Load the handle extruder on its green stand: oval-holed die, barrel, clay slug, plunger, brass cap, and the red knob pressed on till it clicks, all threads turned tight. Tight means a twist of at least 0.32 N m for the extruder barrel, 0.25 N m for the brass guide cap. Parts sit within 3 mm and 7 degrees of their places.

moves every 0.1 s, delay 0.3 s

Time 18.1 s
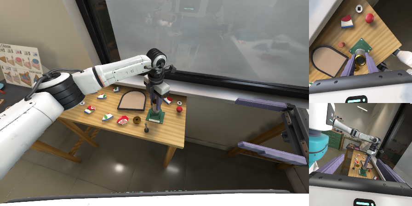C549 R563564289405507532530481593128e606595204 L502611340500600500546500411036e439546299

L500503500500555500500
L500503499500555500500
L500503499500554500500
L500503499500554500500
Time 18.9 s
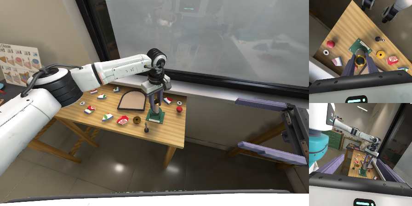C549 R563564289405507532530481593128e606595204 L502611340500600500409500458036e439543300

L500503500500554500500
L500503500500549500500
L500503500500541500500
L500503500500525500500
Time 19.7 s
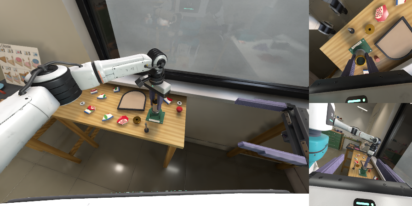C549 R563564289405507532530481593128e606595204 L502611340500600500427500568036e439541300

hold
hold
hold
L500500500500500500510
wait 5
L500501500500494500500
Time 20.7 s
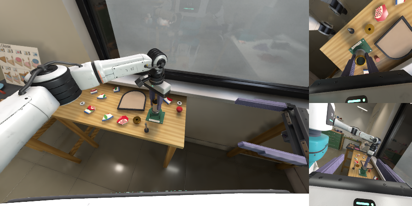C549 R563564289405507532530481593128e606595204 L502611340500600500427500568042e439541300

L500502500500480500500
L499502499500466500500
L500501499500456500500
L500500500500450500500
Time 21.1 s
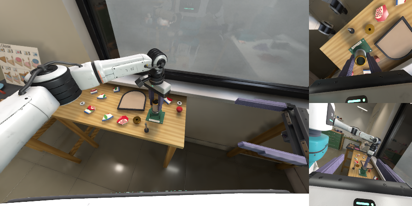C549 R563564289405507532530481593128e606595204 L502612340500600500422500563046e439541300

L500500500500448500500
L500500500500447499500
L500500500500447499500
L499500500500448500500
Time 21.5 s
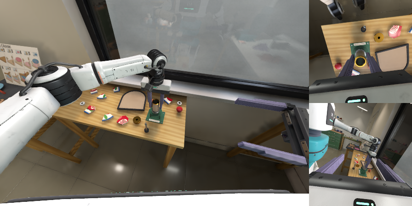C549 R563564289405507532530481593128e606595204 L502612340500600500400500500046e439542300

L499500499500448500500
L500500499500447500500
L500500500500447500500
L501500500500447500500
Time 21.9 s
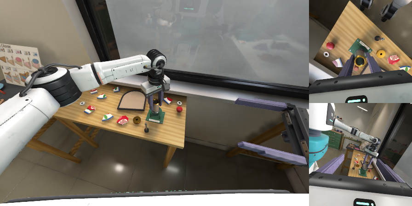C549 R563564289405507532530481593128e606595204 L502612339500600500429500429046e438543300

L501501500500448500500
L500501500500448500500
L500500500500447500500
L500500500500447500500
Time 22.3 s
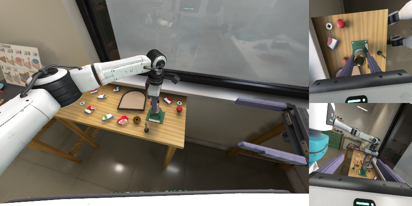C549 R563564289405507532530481593128e606595204 L502612339500600500501500400046e439544300

L500500500500448500500
L500500500500448500500e501507499
L501500500500447500500
L500500500500447500500
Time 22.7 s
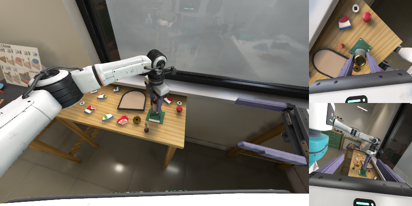C549 R563564289405507532530481593128e606595204 L502612339500600500572500430046e439545300

L500500500500448500500
L500500500500448500500
L500500500500447500500
L500500500500447500500
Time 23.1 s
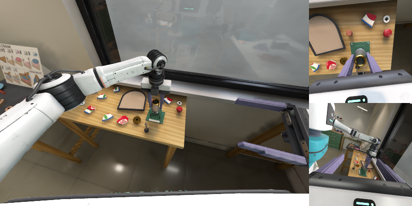C549 R563565289405507532530481593128e606595204 L502612339500600500600500502046e439547299

L500500500500447500500
L500500500500448500500
L500500500500448500500
L500500500500449500500
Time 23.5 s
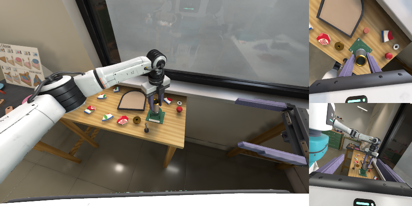C549 R563565289405507532530481593128e606595204 L502612339500600500569500573046e439549299

L500500500500454500500
L500500500499465500500
L500500500499482500500
hold
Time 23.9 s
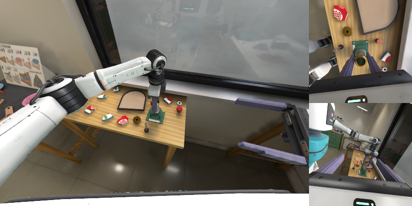C549 R563565289405507532530481593128e606595204 L502612339500600500499500600046e439550299

hold
L500500500500500500460
L500500500500500500460
L500500500500500500460
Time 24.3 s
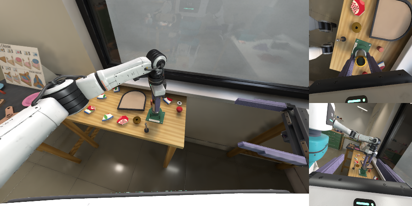C549 R563565289405507532530481593128e606595204 L502612339500600499475501597046e440551298

hold
L500500500500500500463
hold
L500500500500501500500
L500500500500513500500
L500500500500527500500
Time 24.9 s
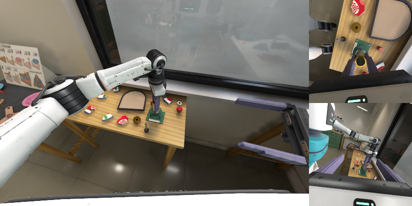C549 R563565289405507532530481593128e606595204 L502612340500600500475500597036e440551298

L500500499500539500500
L500500499500547500500
L501500499500551500500
L501500499500551500500
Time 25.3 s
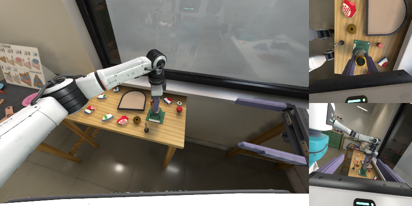C549 R563565289405507532530481593128e606595204 L502612340500600500511500599036e440550299

L500500499500551500500
L500500499500552500500
L500500499500552500500
L500500498500551499500
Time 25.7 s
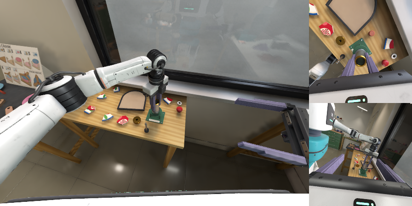C549 R563565289405507532530481593128e606595204 L502612340500600499577501564036e440548299

L500500498500551499500
L500500498500552499500
L500500498500552499500
L500500498500551499500
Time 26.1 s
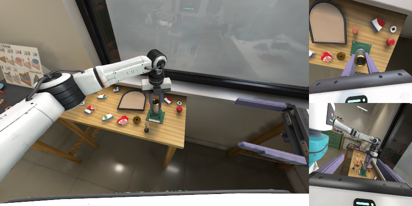C549 R563565289405507532530481593128e606595204 L502612340500600500600500493036e439546299

L499500498500551499500
L499500498500552499500
L499500498500552499500
L499500499500551499500
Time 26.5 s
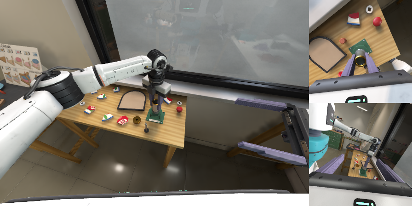C549 R563565289405507532530481593128e606595204 L502612340500600500566500425036e439544299

L499500499500551500500
L499500499500551500500
L499500499500551500500
L499500499500552500500
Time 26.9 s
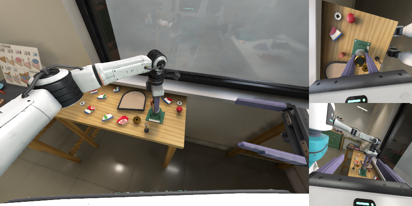C549 R562565289405507532530481593128e606595204 L502612340500600500495500400036e439543300

L499500499500552500500
L499500499500551500500
L499500500500551500500
L499500500500552500500
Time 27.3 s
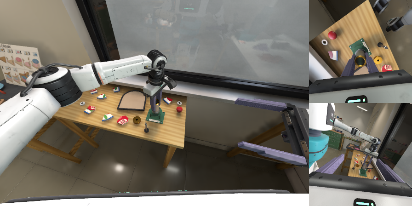C549 R562565289405507532530481593128e606595204 L502612340500600500427500432036e439542300

L499500500500552500500
L499500500500551500500
L499500500500547500500
L500500500500541500500
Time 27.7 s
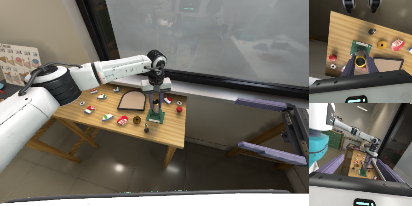C549 R563565289405507532530481593128e606595204 L502612340500600500400500503036e439541300

L500500500500526500500
L500500500500510500500
hold
hold
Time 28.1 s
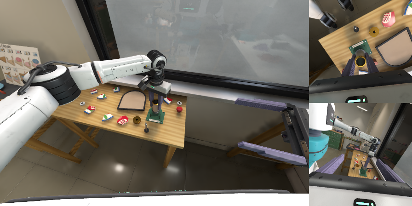C549 R562565289405507532530481593128e606595204 L502612340500600500418500557036e439541300

L500500500500500500510
hold
hold
hold
L500500500500494500500
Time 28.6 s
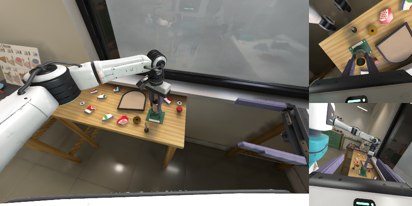C549 R563565289405507532530481593128e606595204 L502612340500600500419500558046e439541300

L500500500500480500500
L500500500500467500500
L500500500500457500500e501505500
L500500500500451500500
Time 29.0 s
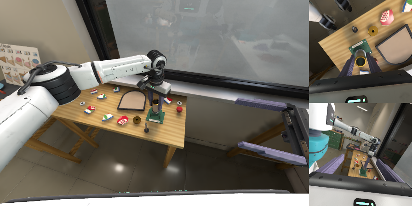C549 R563565289405507532530481593128e606595204 L502612340500600500412500547046e439541300

L500500499500449500500
L500500499500448500500
L499500500500448500500
L499500500500449500500
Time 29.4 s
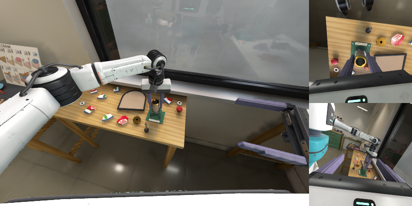C549 R563564289405507532530481593128e606595204 L502612339500600500402500479046e439542300

L500500500500449500500
L500500500500449499500
L500500500500449499500
L500500500500448500500
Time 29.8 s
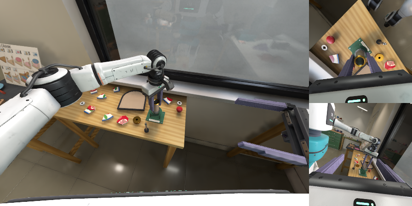C549 R563564289405507532530481593128e606595204 L502612339499600500445500417046e439543300

L501500500499448500500
L501500499500449500500
L500500499500449500500
L500500500500449500500
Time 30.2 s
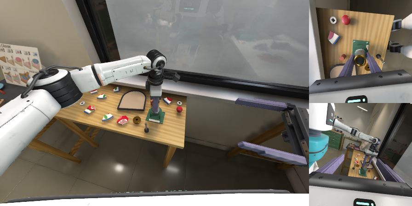C549 R563564289405507532530481593128e606595204 L502612339500600500519500402046e439544300

L500500501500449500500
L500500500500449500500
L500500500500448500500
L500500500500448500500
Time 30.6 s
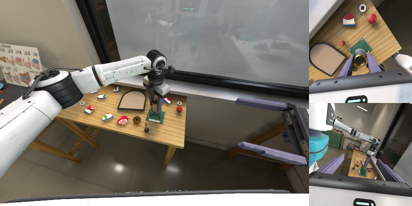C549 R563564289405507532530481593128e606595204 L502612339500600500582500442046e439545300

L501500500500449500500e502507499
L501500500500449500500
L500501500500449500500
L500500500500449500500
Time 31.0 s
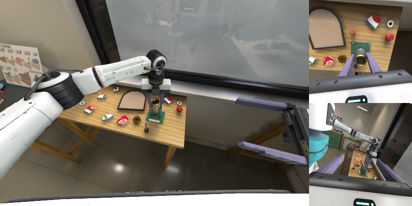C549 R563564289405507532530481593128e606595204 L502612339500600500599500516046e439547299

L500500500499449500500
L500500500499448500500
L500500500500448500500
L500500500500451500500
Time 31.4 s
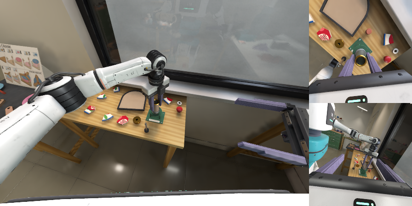C549 R563565289405507532530481593128e606595204 L502612339500600500560500580046e439549299

L499500501500456500500
L500500501500466500500
L500500500500482501500
hold
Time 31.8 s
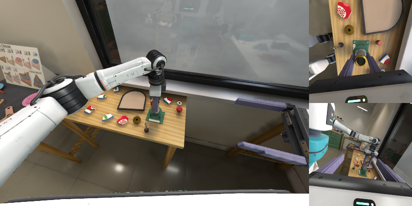C549 R563565289405507532530481593128e606595204 L502612340500600500491500600046e439551299

L500500500500500500500
hold
L500500500500500500460
L500500500500500500460
